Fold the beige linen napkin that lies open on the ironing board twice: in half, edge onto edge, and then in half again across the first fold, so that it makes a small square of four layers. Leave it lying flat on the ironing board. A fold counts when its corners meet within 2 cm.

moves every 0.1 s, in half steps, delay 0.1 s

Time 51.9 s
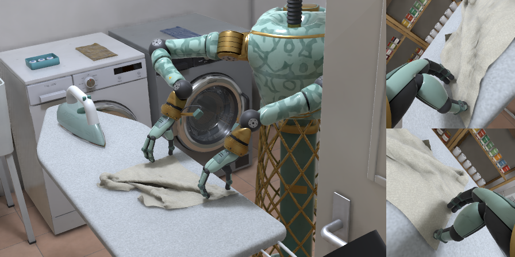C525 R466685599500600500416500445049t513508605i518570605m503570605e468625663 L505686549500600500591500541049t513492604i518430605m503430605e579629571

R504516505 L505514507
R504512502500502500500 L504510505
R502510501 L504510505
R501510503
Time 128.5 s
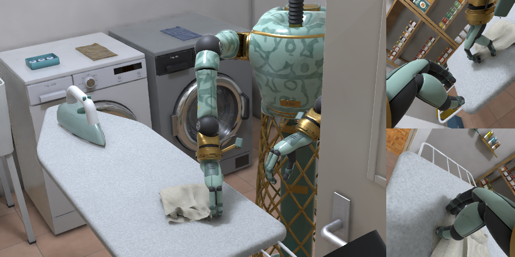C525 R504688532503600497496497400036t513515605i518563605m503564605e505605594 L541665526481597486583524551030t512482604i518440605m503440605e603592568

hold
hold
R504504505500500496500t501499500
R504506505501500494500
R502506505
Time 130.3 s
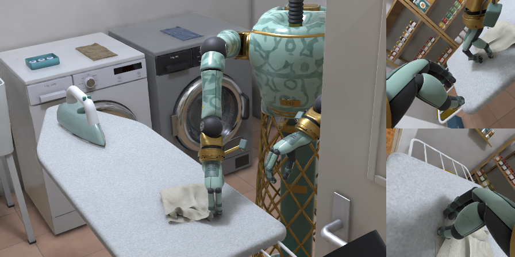C525 R505688530506600498481499402020t509517605i518549605m503550605e509606592 L541665527481597486583523551030t512482604i518440605m503440605e603593567

R503502495497526501500t505527488
R505500498497528501500t504516492i500489495
R504500502498522499500t504513495i500490496m501497500
R503502504500510500500t504510496i501492496m501498500 L502498505
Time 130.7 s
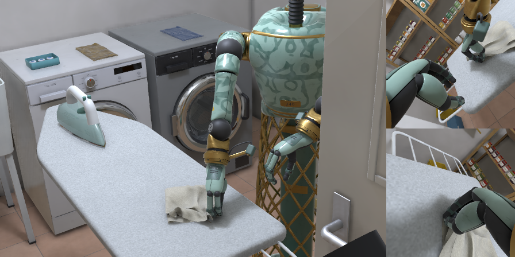C525 R505689528505600496463498407000t511538600i516542603m503546602e519607590 L541665526481597486583523551030t512482604i518440605m503440605e603592568

R501504503t504507498i502493498
Rt503503500i502495499m500499501
Rt502500501i501497500m500500502
Rt502499501i501499500
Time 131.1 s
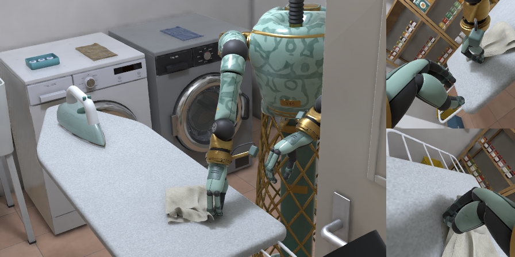C525 R505688528505600496459498409000t511536601i516542604m504545603e521608590 L541665527481597485583524551030t512482604i518440605m503440605e603592568

Rt502498501m500501501
Rt501498501i501500500m500502501
R501502503t501494502i500506501m500506502
R499500502t501489502i500512501m500511502
R498498499t501487502i500513501m500511502
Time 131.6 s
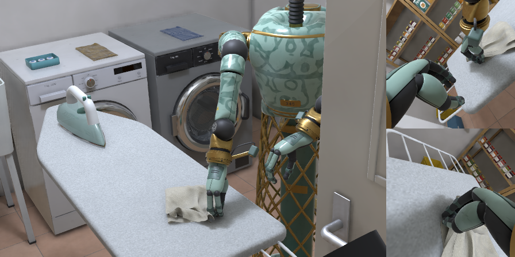C525 R505688527504600496459498409000t512535603i518544605m504545604e521608590 L542665526481597486583524551030t512482604i518440605m503440605e603592568

R500494500t501488501m500511501
R499490502t500490501m500508501
R498482504t500496500m500503500
R500472504t500499500m500499500
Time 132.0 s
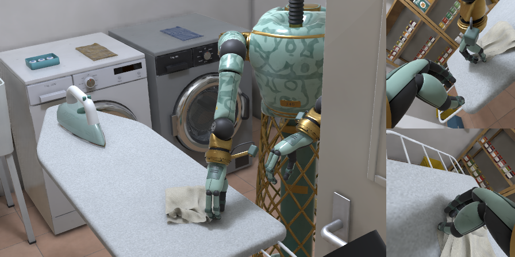C525 R505687526505600496459498409023t513522604i518556606m504558605e520607590 L541665526481597486583524551030t512482604i518440605m503440605e603592568

R499466506499492502500t500502500
R495464509500480504500
R492466511501472507500
R487468511500468509500
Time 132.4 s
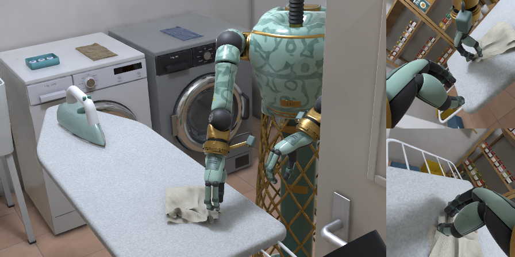C525 R504680527503600496466498406023t513521605i518557606m504557605e517601592 L542665526481597486583524551030t512482604i518440605m503440605e603592568

R483472511498468508500
R479480514497468505500
R473486515495466504500
R469490515494466503500
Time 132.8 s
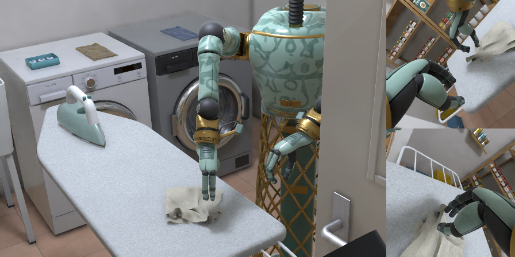C525 R500674528498600496490495401022t513522605i518557606m504557605e505597597 L541665526481597486583524551030t512482604i518440605m503440605e603592568

R466494516495468502500
R465494515496470503500
R473496512495478504500
R488498509496490503500
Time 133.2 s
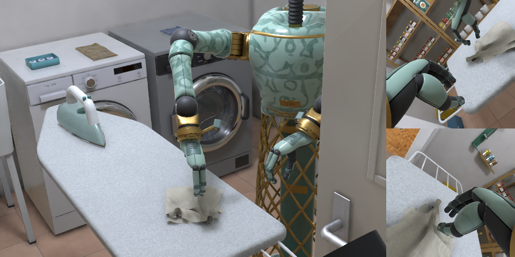C525 R492673530498600491514492401022t513522605i518557606m504557605e487603605 L541665526481597486583524551030t512482604i518440605m503440605e603592568

hold
hold
hold
hold
